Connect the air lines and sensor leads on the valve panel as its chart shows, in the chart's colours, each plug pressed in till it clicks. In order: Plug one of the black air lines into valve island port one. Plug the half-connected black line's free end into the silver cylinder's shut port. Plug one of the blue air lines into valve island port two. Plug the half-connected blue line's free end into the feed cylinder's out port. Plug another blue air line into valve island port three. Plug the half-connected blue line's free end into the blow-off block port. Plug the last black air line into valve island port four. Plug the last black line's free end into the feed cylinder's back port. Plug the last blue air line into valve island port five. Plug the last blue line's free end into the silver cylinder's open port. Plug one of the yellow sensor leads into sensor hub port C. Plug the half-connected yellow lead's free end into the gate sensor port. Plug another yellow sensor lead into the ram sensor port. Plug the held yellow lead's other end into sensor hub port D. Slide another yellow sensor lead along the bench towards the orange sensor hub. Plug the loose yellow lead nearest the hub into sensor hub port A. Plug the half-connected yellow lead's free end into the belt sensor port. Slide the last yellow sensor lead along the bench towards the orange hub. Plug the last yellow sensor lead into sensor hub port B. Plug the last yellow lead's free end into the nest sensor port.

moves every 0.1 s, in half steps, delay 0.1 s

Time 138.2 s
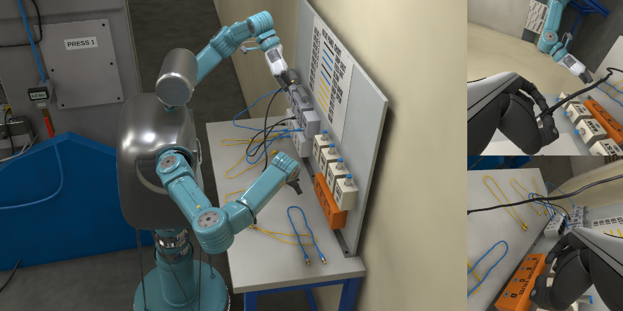C537 R545745530547588508484500599012t517528607i517566608m506543574e481714453 L537680579544589507484500599002t519466607i520443608m507455563e485671651

L498568512t502488494i500511493e506524542
L500574502t502486493i501512492e507524534
L498576506t502484492i503513492e507528536
L497574516t502483491i503515491e505530540
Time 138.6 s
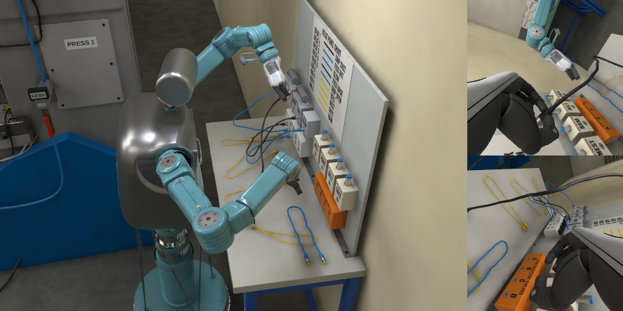C537 R545745530547588508484500599012t517528607i517566608m506543574e481714453 L536694581543590507484500599002t519466607i518443608m507455563e486676661

L497570538t503481489i504516489
L494570564i504517488
L489566584
L489564594t502481489
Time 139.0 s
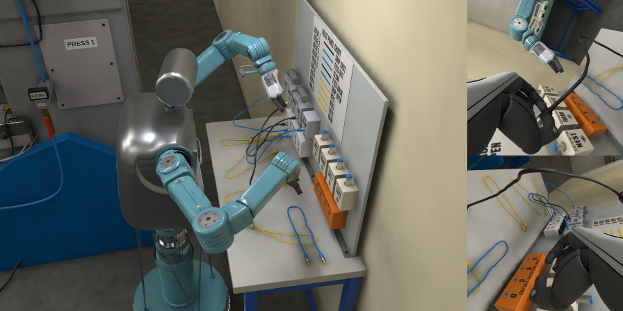C537 R545745530547588508484500599012t517528607i517566608m506543574e481714453 L535709591543590507484500599001t519465607i518443608m507455563e486684672

L488562596e461548583
L488564596e453550580
L486562596e447552576
L486562598e441552570
